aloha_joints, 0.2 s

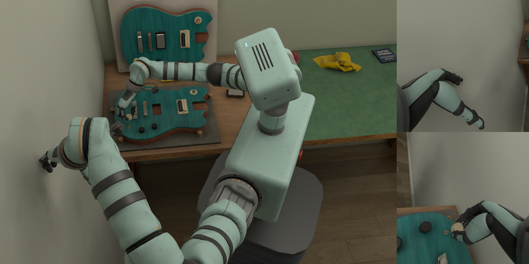R joints 49 35 -34 65 -124 79 112, 564 -178 112, -1 0 -100, 43 90 -1, 15, tips 14 23 104, 19 52 105, 4 51 105. L joints 17 123 21 108 144 -94 61, 348 344 544, 0 0 -100, -100 0 0, 81, tips 13 10 103, 18 -89 104, 4 -90 105. Torso joints 396. Base. Camera -67 665 1223, 24 -60 -76, -92 -39 2
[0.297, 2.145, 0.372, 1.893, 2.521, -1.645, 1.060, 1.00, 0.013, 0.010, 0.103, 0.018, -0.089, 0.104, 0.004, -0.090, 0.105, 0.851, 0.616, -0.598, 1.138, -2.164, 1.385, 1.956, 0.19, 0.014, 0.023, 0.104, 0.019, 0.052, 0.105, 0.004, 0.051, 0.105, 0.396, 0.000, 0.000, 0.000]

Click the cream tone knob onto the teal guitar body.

[0.298, 2.145, 0.372, 1.894, 2.522, -1.646, 1.062, 1.00, 0.013, 0.010, 0.103, 0.018, -0.089, 0.104, 0.003, -0.090, 0.105, 0.823, 0.564, -0.598, 1.097, -2.207, 1.298, 2.020, 0.01, 0.016, 0.044, 0.097, 0.017, 0.037, 0.100, 0.003, 0.046, 0.103, 0.396, 0.000, 0.000, 0.000]
